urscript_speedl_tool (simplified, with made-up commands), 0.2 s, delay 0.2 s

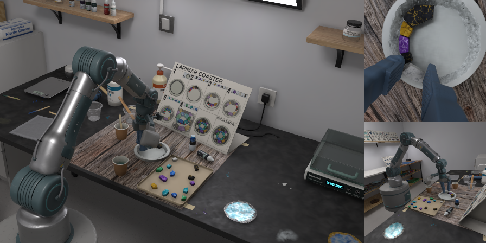R -109 1001 1560, -3 100 8, 33 8 -94, 32. Base. Camera 1034, 3 49 87, 100 -5 0

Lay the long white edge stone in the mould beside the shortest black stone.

speedl(in_tool([0.003, 0.013, 0.017, 0.00, 0.00, -0.04]), a=5)
rq_move(176)
set_base([0.000, 0.000, 0.00])
